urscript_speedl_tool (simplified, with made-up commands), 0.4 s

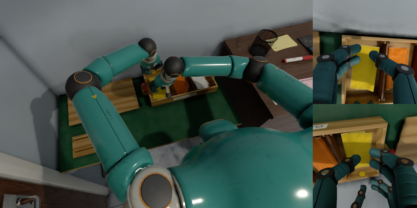R -4 722 487, -22 94 26, -96 -15 -25, 14, tips 0 -16 146, 12 16 147, -12 15 146. L -40 718 599, 4 94 34, 96 -13 26, 14, tips 0 16 145, 12 -15 147, -12 -15 146. Base. Camera 814, -2 87 48, 100 3 0

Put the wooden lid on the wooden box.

right: speedl(in_tool([-0.001, -0.009, -0.011, 0.00, 0.00, 0.00]), a=5)
right: rq_move(223)
right: set_thumb([0.000, -0.005, 0.000])
right: set_index([0.000, 0.003, 0.000])
right: set_middle([0.000, 0.000, 0.000])
left: speedl(in_tool([0.005, -0.009, -0.016, 0.00, 0.00, 0.00]), a=5)
left: rq_move(224)
left: set_thumb([0.000, 0.005, 0.000])
left: set_index([0.000, -0.005, 0.000])
left: set_middle([0.000, -0.004, -0.001])
set_base([0.000, 0.000, 0.000])
